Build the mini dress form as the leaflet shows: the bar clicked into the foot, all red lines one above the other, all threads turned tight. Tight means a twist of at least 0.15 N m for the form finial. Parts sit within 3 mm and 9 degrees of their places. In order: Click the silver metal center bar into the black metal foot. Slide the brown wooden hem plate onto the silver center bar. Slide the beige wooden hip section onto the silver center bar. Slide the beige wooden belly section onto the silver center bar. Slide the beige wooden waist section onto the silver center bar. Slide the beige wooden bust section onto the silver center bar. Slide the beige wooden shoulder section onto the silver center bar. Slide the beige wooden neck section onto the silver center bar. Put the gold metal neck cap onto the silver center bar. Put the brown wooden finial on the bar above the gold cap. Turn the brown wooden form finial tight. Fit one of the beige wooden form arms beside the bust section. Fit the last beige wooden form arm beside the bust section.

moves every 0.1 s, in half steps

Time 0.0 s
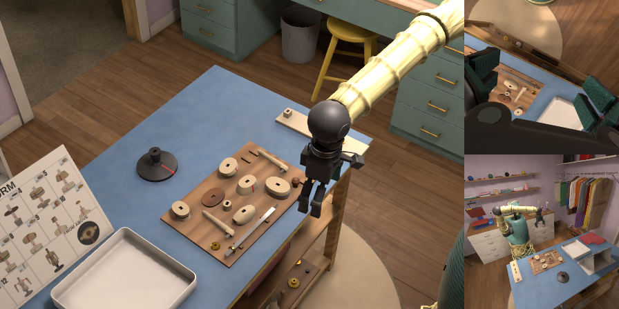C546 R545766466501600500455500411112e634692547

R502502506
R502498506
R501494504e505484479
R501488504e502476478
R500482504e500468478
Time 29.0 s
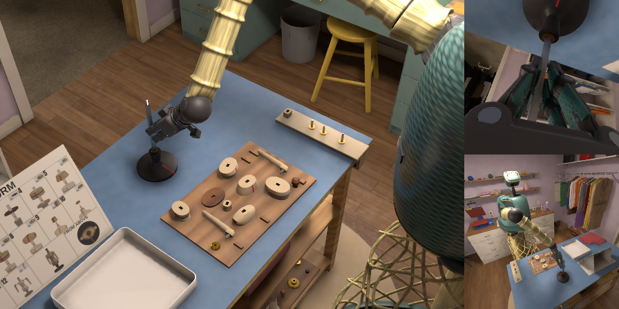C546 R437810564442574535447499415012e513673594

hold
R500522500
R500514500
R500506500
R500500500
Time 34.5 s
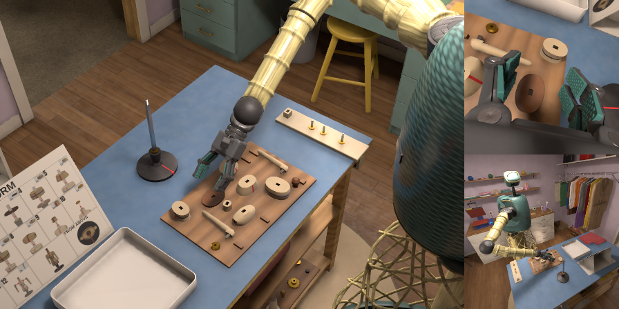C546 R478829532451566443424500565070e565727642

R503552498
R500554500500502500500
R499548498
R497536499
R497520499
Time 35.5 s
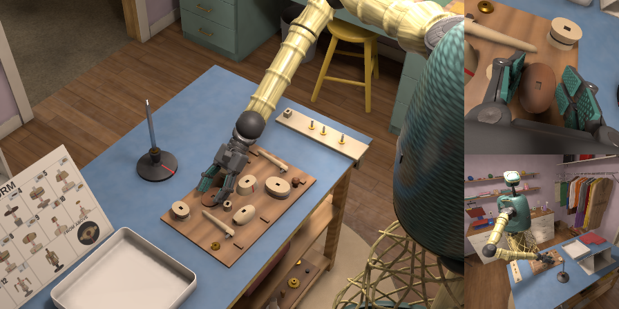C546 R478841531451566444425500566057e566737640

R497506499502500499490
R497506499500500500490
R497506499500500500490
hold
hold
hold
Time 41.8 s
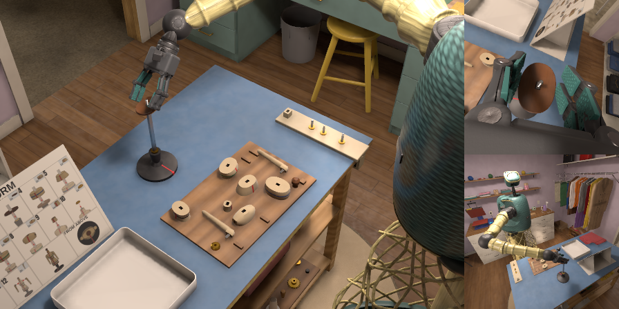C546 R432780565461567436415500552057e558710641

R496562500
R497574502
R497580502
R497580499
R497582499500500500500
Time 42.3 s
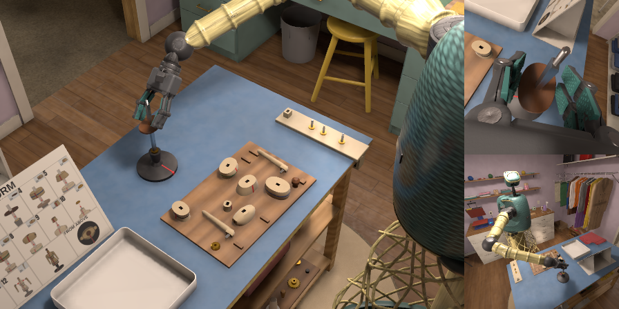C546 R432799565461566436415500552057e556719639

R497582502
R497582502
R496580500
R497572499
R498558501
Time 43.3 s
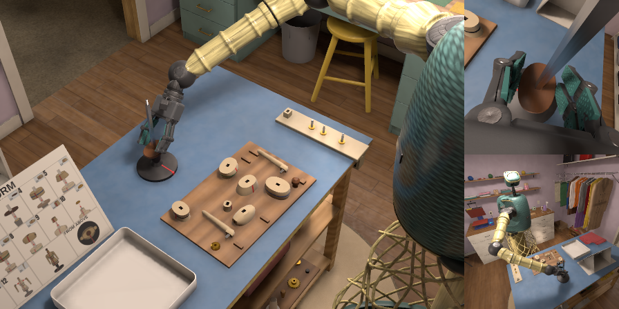C546 R432823565461566436415500552057e552733634

R498506501500500500515
hold
hold
R496504500
R499498506
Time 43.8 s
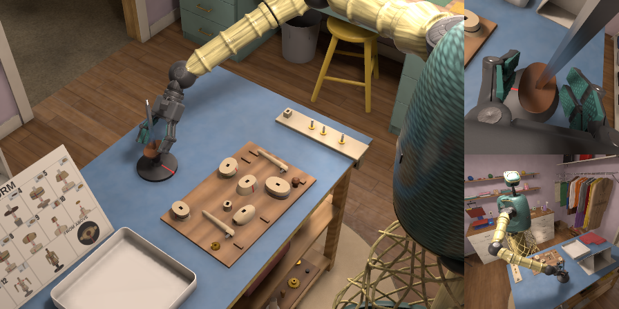C546 R432824565461566436415500552072e552733634

R506488517
R514474531
R524460542
R537456548500496500503
R554464542500488500500
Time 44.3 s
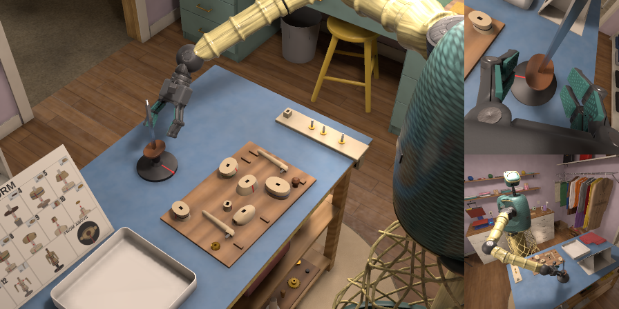C546 R440814575462566435414500551075e561728640

R568480526502478499500
R580500507501468497500
R586514494499462498500
R588518490499460498500
R588518490499462498500
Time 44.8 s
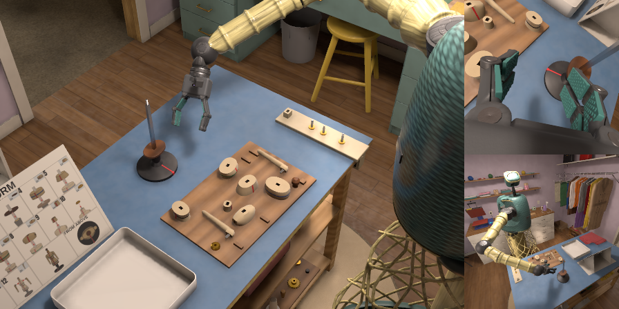C546 R463814576483566427403500523075e572726645

R590518489499462498500
R589518492501460497500
R588518490502460499500
R584518491499462498500
R575516491499466498500
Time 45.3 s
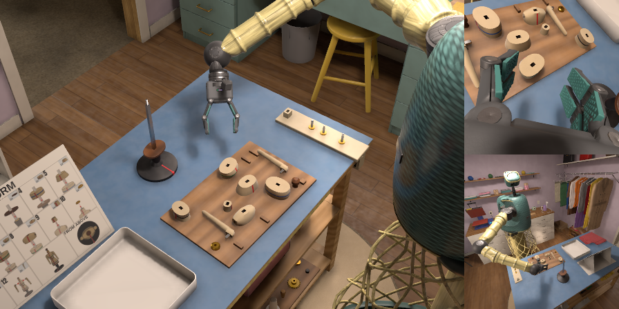C546 R487817574508566426401499489075e579725648

R558512495501474497500
R542510495501480497500
R524508497499488498500
R508506497499494498500
hold
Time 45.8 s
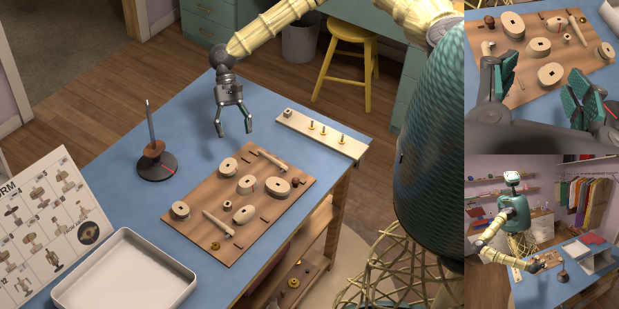C546 R495818574517566427403500477075e581725648

hold
hold
R505506490500494500500
R517508478500488500500
R529510463500480500500
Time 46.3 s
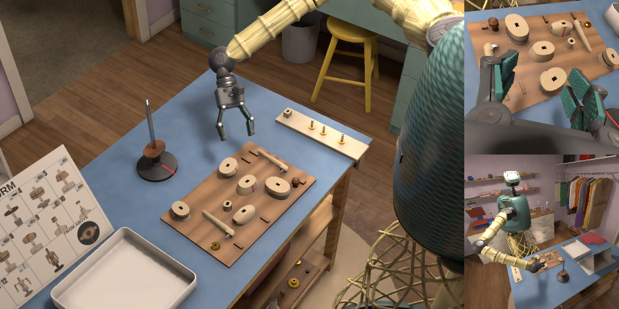C546 R498819571522566428404500471075e580725648

R541512451502474499500
R548514440502468499500
R553516434500464500500
R557516432500462500500
R555516433500462500500
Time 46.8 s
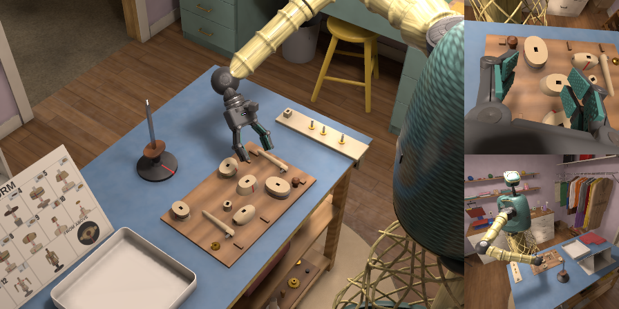C546 R513822554543567439418500443075e573727646

R555516433502464499500e490508495
R553516434502464499500
R550514441500466500500
R541512449499472498500
R531510462501480497500
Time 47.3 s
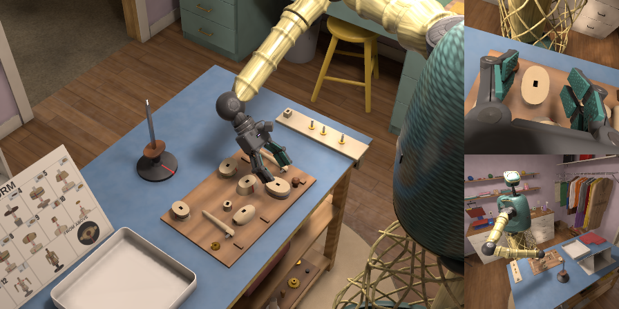C546 R527825539559567454439500421075e563731641

R519508474500486500500
R507506489
hold
hold
R498520504501498497500
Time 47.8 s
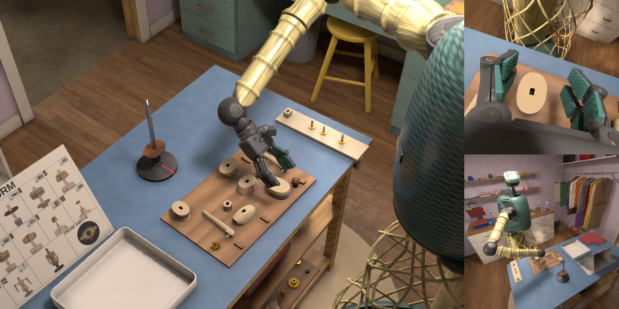C546 R529826537560567457442500418075e561732639

R497538507502496499500
R497550507500496500500
R496554505
R497546502
R497536499
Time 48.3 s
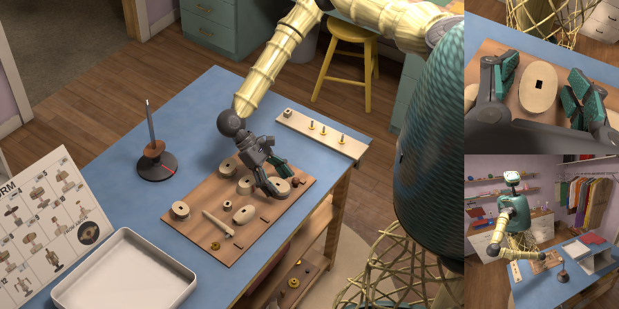C546 R528837538562566458444500417075e557737636

R497520499
hold
hold
R498504501500500500460
R498504501500500500460
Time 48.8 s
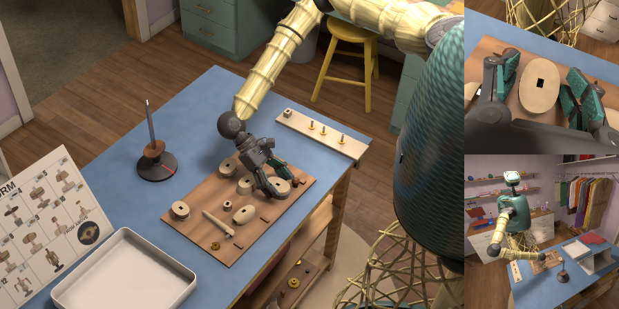C546 R529839538562567458444500417061e557737636

R497504499500500500460
R497504499502500499490
R497504499502500499490
R497504499500500500490
hold
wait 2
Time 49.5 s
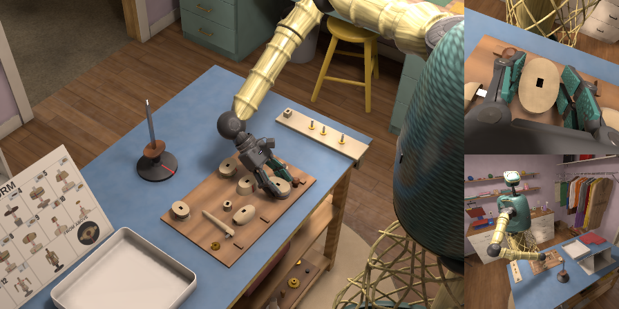C546 R528839538562567458444500417056e557737636

hold
R498486501
R497466502e534474524
R489448505500504500500e541468529
R479438511500510500500e548462532
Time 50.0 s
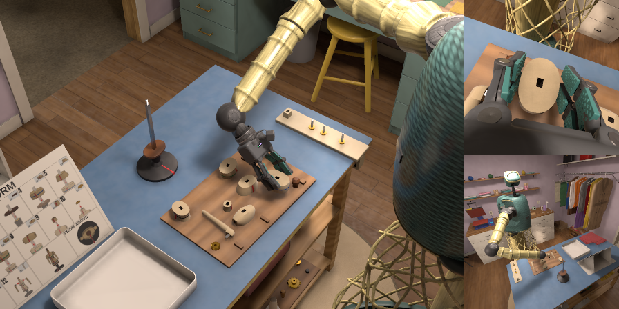C546 R527830538560567457442500419056e559735638

R457436526499522498500
R436438537499532498500
R428444542499538498500
R424444545500540500500
R425444546500540500500
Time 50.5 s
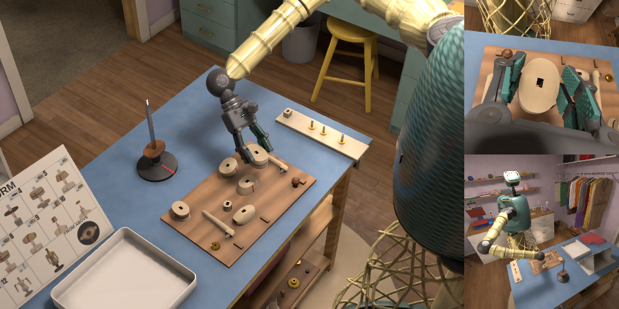C546 R510813549544567440419500441056e568726644

R425444546500538500500
R425444546498538501500
R424446545498540501500
R424446545500540500500
R425444546500540500500
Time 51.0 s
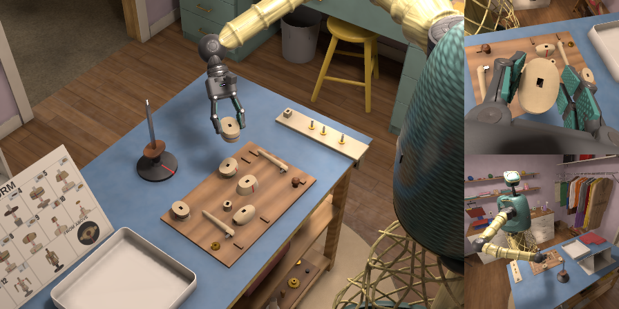C546 R490797561520567429404500473056e576719647

R423444547500540500500
R423446547500538500500
R423444547498538501500e550480516
R423444547498540501500e552486515
R425444546500540500500e546482514
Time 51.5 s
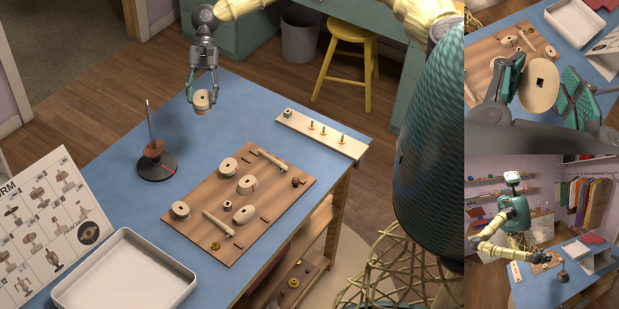C546 R470781573493567426400501510056e580716649

R425444546500540500500
R422444546501540502500
R424446545501538502500
R432452542500536500500
R440458537500532500500
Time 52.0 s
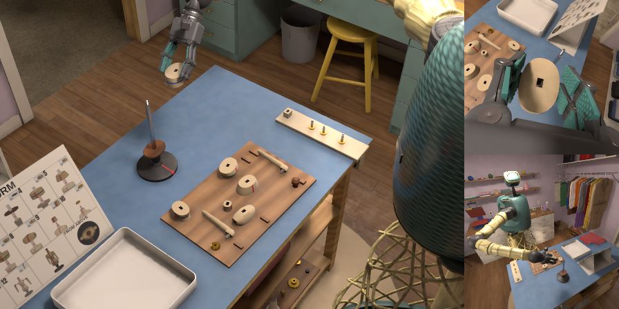C546 R451766585468567433410501543056e580711649

R453468527501524502500
R468480517501516502500
R484494508
hold
hold
hold
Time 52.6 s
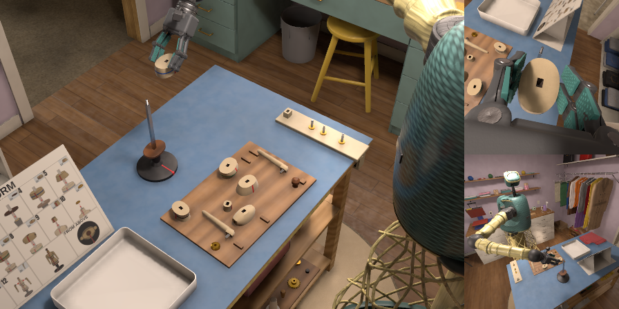C546 R446762589461567436414500552056e579710649

R489504486
R479508470
R469514453
R462516446
R460514440
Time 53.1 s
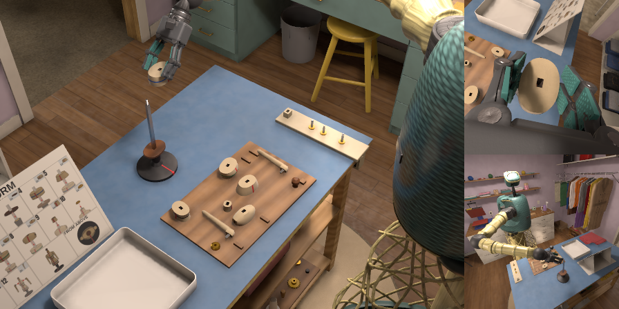C546 R440764579462567436414500551056e572710647

R460514440500502500500
R463514443
R467514450
R476518468
R486524485
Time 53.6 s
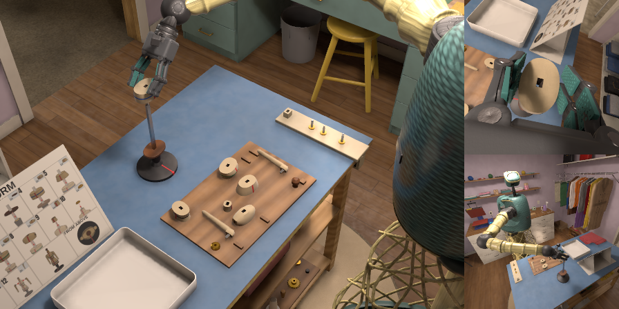C546 R432768566461567437415500552056e561710642

R493528497
R497528499
R497526499
R497524499
R496520500
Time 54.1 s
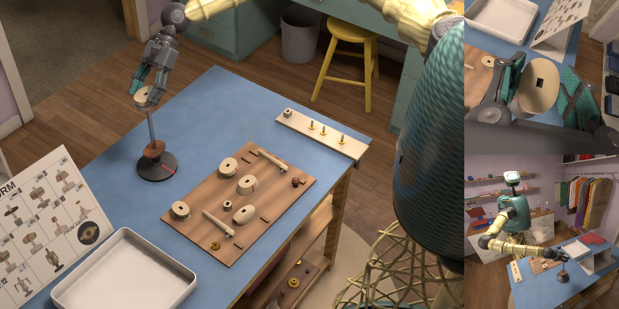C546 R432774565461567436415500552056e560713641

R496516500
R496512500
hold
hold
hold
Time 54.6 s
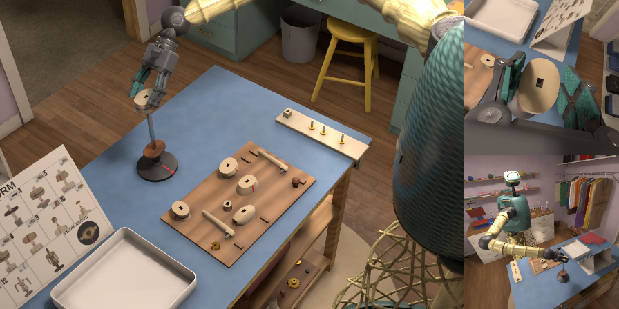C546 R432776565461567437415500552056e559713641

R497520499
R497538499
R496558500
R496570500
R496578500
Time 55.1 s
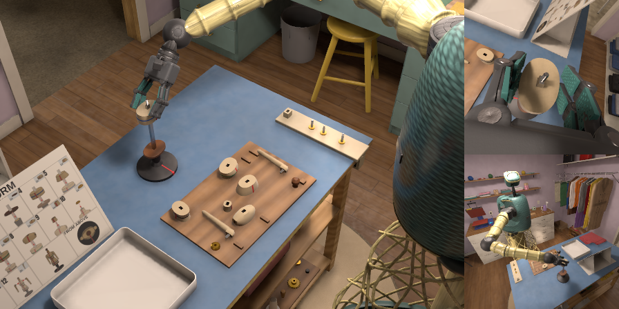C546 R432789565461567436415500552056e558718640

R496578500
R497580499
R496580500
R496580500
R496578500
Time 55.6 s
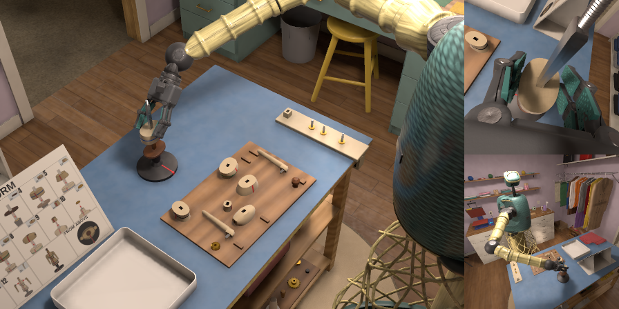C546 R432809565461567436415500552056e555727637

R497568499
R497556499
R497540499
R496526500
R496514500502500499500
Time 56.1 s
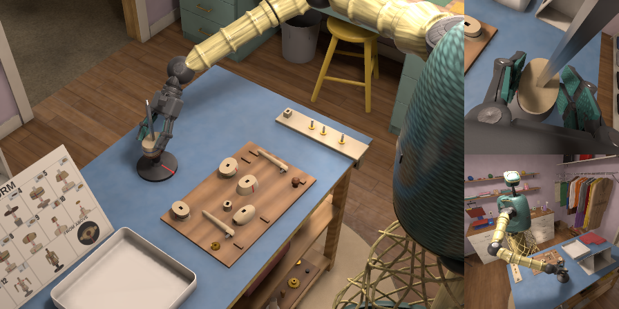C546 R432820565461567436415500552056e553733635

hold
hold
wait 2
R497504499500500500515
hold
hold
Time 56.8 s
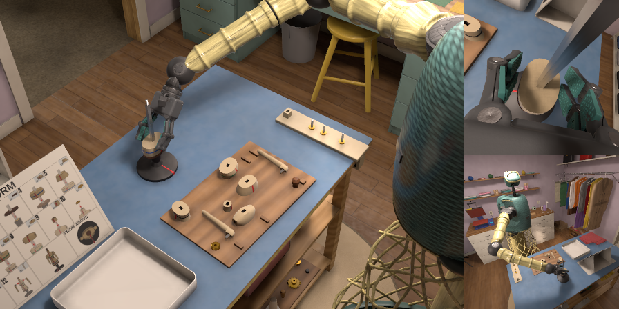C546 R432820565461567437415500552072e553733635

hold
R500498507
R505488516
R513474529
R524462542
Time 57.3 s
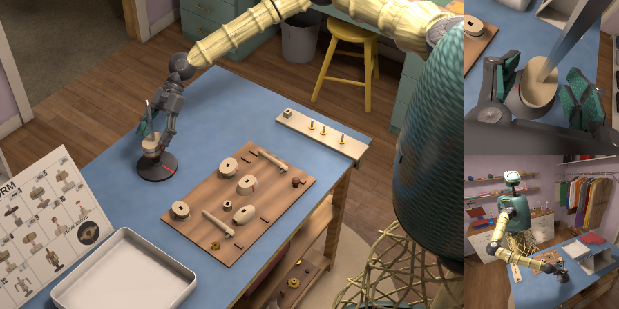C546 R434816568461567437415500552071e556731637

R535458549500500500497
R548462548500502500500
R567480536500504500500
R585502523500506500500
R597518513499506498500
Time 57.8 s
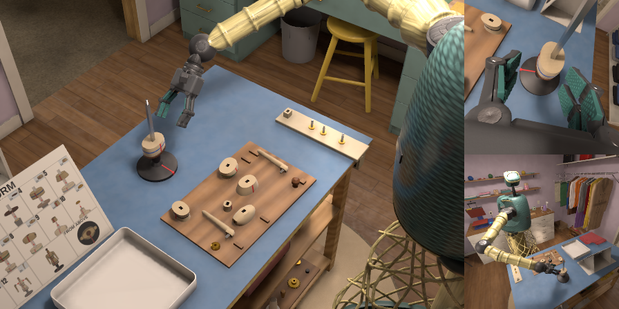C546 R450809579459567439417499555068e574724646

R601522508499506498500
R602522501499508498500
R600526490500508500500
R595526474498508501500
R590526456497508499500
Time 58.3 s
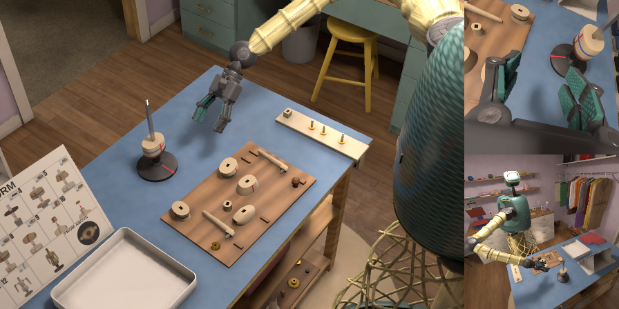C546 R478814577454567442421499562068e596720653

R576526444499508498500
R558522438499508498500
R545520437499506498500
R534518441500506500500
R526514446500504500500
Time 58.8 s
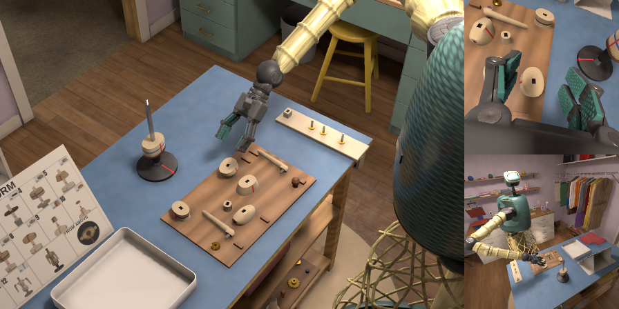C546 R494819562450567445426500568068e600718653

R523512450499504498500e527506502
R523514450499504498500e529516501
R524516448500504500500
R523514446500504500500
R519510455500504500500
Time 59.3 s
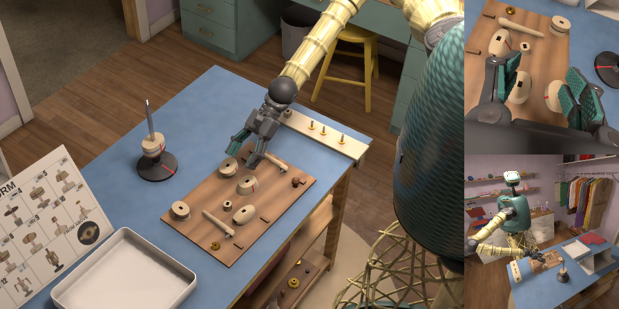C546 R501822547448567447429500571068e599724653

R514508466500504500500
R507506481
hold
hold
hold
hold
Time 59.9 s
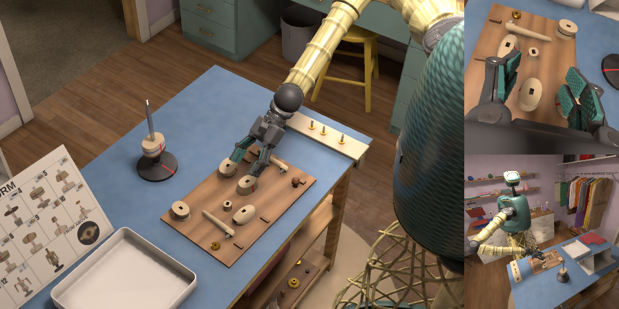C546 R504822542446567448430500572068e598727652

R499522498
R501540494
R500550496
R499552498
R498546501
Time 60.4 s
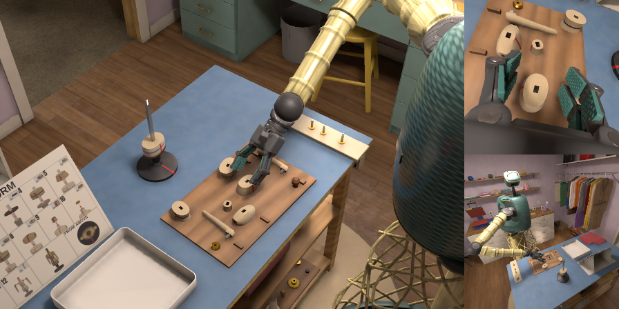C546 R504832541447567448430500572068e596733651

R498534501
R498520501
hold
hold
R497502499499502498473
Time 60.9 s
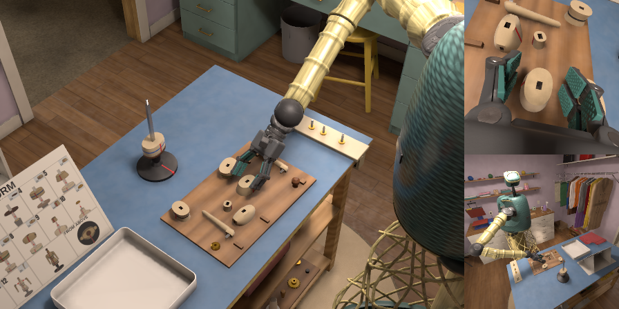C546 R504836542446567448430500572068e595735650

hold
R497502499500500500500
hold
hold
R497502502
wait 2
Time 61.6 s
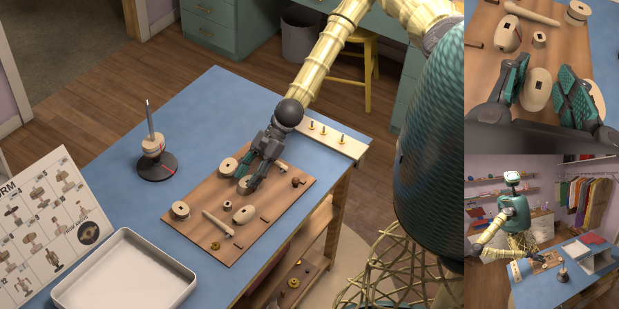C546 R504836542446567448431500572045e595735650

hold
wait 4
R496484500
R496466500
R491448505
R484438512500498500500
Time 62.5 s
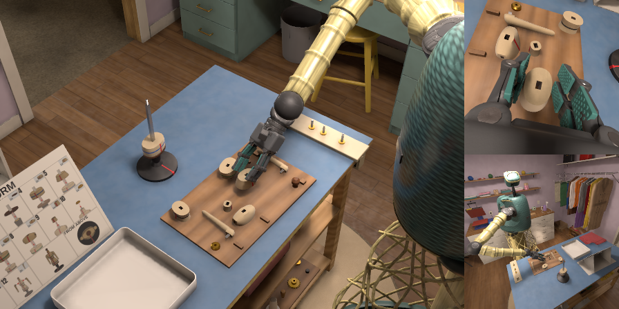C546 R503827542446567448431500572045e596731651

R468438524500496500500e538452512
R457446533499494498500e537458510
R452450537499494498500e532456511
R448450542500494500500e532456511
R446448543500494500500e530464507
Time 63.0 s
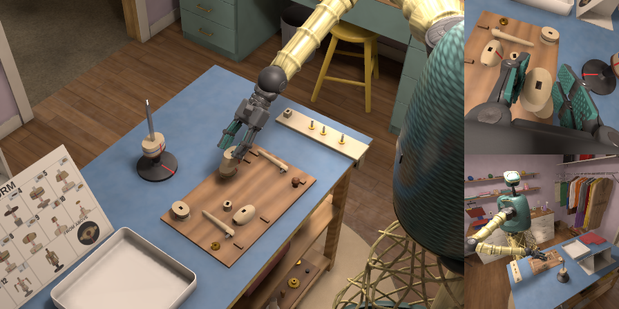C546 R492812551449567446427500568045e597721653

R442444547500492500500e532470506
R437438551500492500500
R434436553500492500500
R432434554500492500500
R431432552500492500500
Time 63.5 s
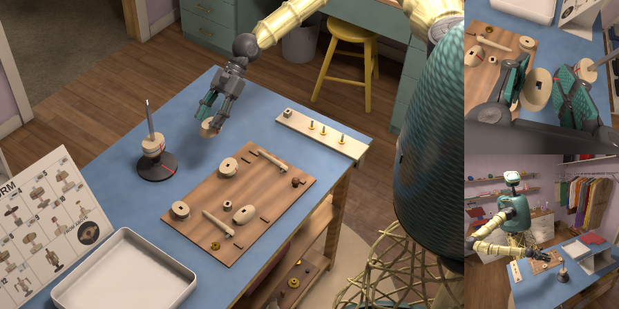C546 R475794565453567442422500563045e596716653

R431434552502492499500
R432434554502492499500
R430432555500492500500
R432434554500492500500
R431434552500492500500
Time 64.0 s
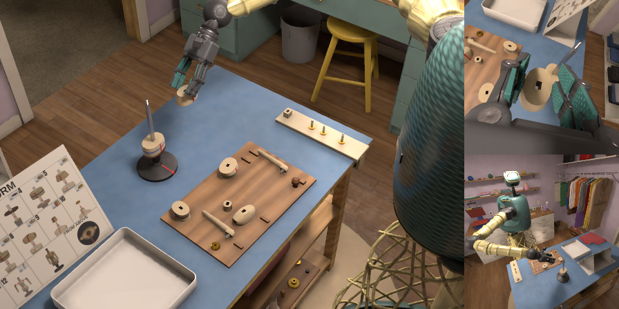C546 R457775579459567438417501556045e589714652

R436438549500494500500
R444446542500494500500
R456458535
R467472523501498502500
R480486513
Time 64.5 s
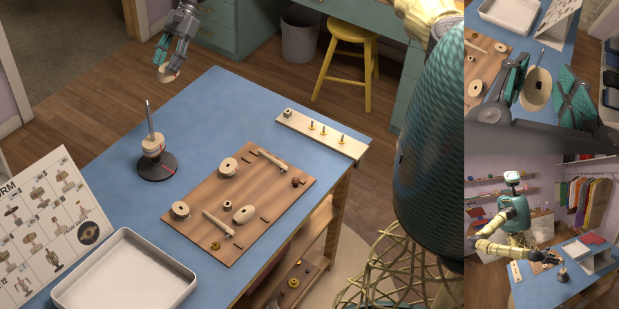C546 R446762588461566436415500552045e580712649

hold
hold
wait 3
R497504499
hold
hold
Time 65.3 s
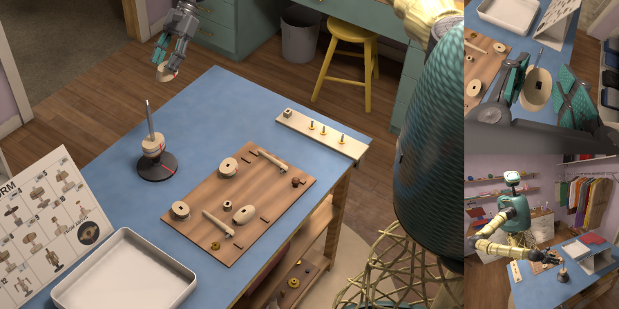C546 R446762588461566436415500552045e579711649

R489504486
R479506470
R470508455
R464508445
R460506440
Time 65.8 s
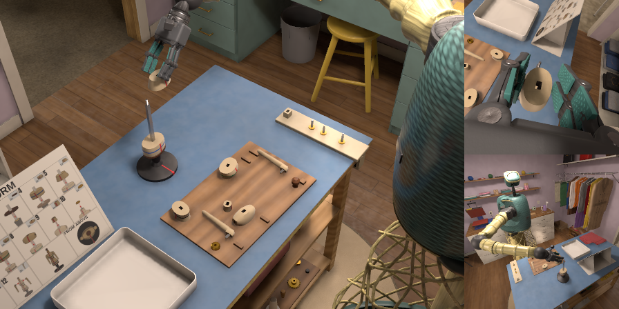C546 R439763577461567436415500552045e573712647

R460506440501500502500
R463508443
R468508452
R478514469
R488520484
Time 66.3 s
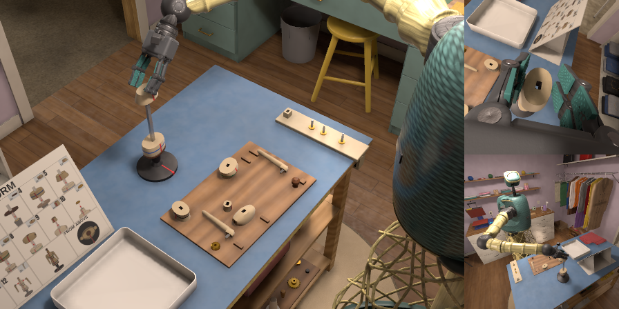C546 R432766565461567437415499552045e562712642

R493526497
R496528500
R496528500
R496524500
R496518500
